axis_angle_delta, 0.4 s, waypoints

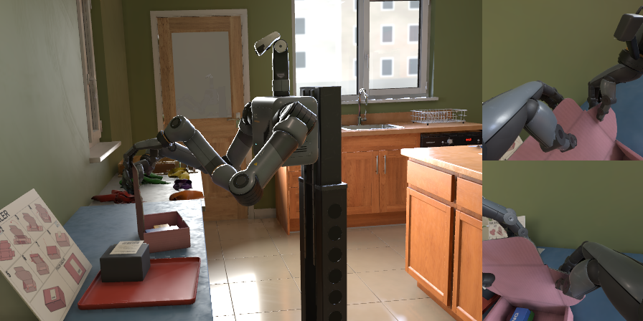R 606 -132 981, 5 76 -65, 100 -8 -1, 0, tips 16 40 123, 24 52 125, 6 53 124, -13 54 121. L 587 -61 1065, 33 -14 -93, -86 36 -36, 56, tips 17 -10 124, 27 -83 125, 6 -83 125, -16 -83 121. Base. Camera 720 1641 1351, -29 -94 -16, -95 30 -4

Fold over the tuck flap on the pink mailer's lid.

right position: -0.1 -0.1 -0.7; rotation: -0.19 0.95 -0.23 0.3; thumb: 0.6 3.6 -2.0; index: -0.2 -2.2 -1.1; middle: 0.0 -1.2 -0.6; ring: 0.1 -0.6 -0.2
left position: -4.2 -0.2 -1.3; rotation: -0.26 -0.82 0.51 6.8; gripper: 5.7; thumb: 0.0 0.0 0.0; index: 0.0 0.1 0.0; middle: 0.0 0.0 0.0; ring: 0.0 0.0 0.0
base: 0.0 0.0 0.0
